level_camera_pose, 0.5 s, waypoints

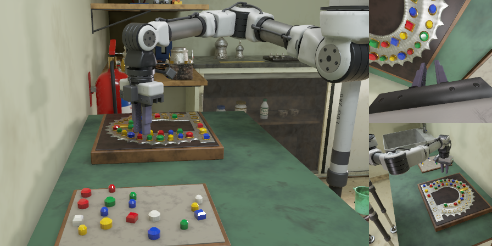R -106 275 899, -1 100 1, 75 1 -66, 22. Base. Camera 364, 0 28 96, 100 -1 0
R474569475499600501575501434022 B500500500

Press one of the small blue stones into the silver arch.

R475569425500600501581501442022
